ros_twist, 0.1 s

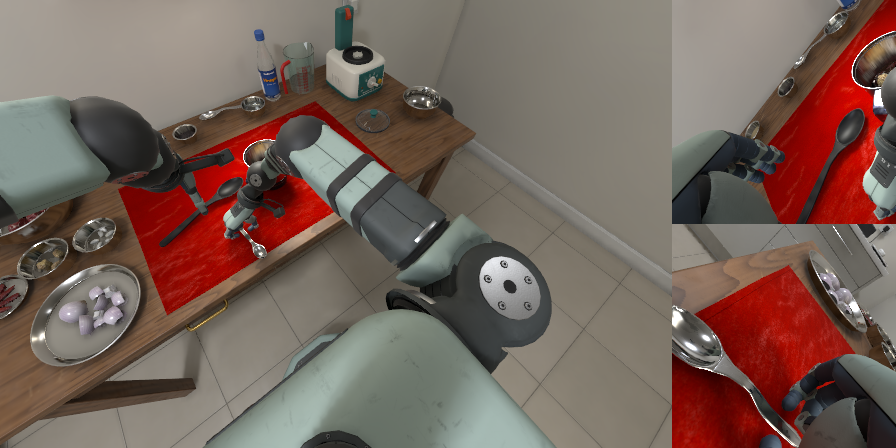R 541 -36 -2, 2 5 -100, 6 100 5, 14, tips 14 21 90, 14 58 92, 5 37 63, -9 34 56. L 503 0 260, 0 0 -100, -100 0 0, 81, tips 13 10 103, 18 -89 104, 3 -89 105, -11 -90 102. Camera 107 -41 642, 40 -30 -86, -60 -80 0

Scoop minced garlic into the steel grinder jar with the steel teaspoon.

right_twist: {linear: {x: -0.002, y: 0.003, z: 0.021}, angular: {x: 0.00, y: 0.00, z: 0.00}}
right_gripper: {position: 0.013}
right_thumb: {thumb_x: 0.002, thumb_y: 0.018, thumb_z: -0.003}
right_index: {index_x: -0.001, index_y: -0.026, index_z: 0.001}
right_middle: {middle_x: 0.000, middle_y: 0.000, middle_z: 0.000}
right_ring: {ring_x: 0.000, ring_y: 0.000, ring_z: 0.000}
left_twist: {linear: {x: 0.000, y: 0.000, z: 0.000}, angular: {x: 0.00, y: 0.00, z: 0.00}}
left_gripper: {position: 0.081}
left_thumb: {thumb_x: 0.000, thumb_y: 0.000, thumb_z: 0.000}
left_index: {index_x: 0.000, index_y: 0.000, index_z: 0.000}
left_middle: {middle_x: 0.000, middle_y: 0.000, middle_z: 0.000}
left_ring: {ring_x: 0.000, ring_y: 0.000, ring_z: 0.000}
